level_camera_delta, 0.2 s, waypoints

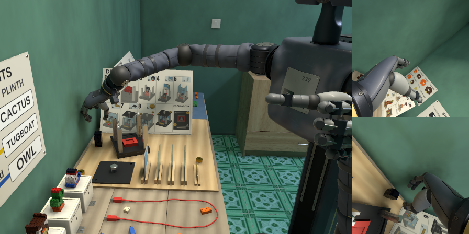R -303 470 1052, -4 93 37, -99 1 -13, 45, tips 15 17 125, 23 77 125, 6 77 125, -10 40 66, -22 39 59. L 155 127 336, -98 -14 -12, -15 22 97, 96, tips 15 12 123, 21 -106 124, 4 -106 125, -13 -107 122, -28 -104 102. Base. Camera 608, 1 40 92, 100 -3 0

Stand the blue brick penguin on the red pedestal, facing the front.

R498552500501496500499t500501500i500499500r500500500l501500500 L500500500 B500500500
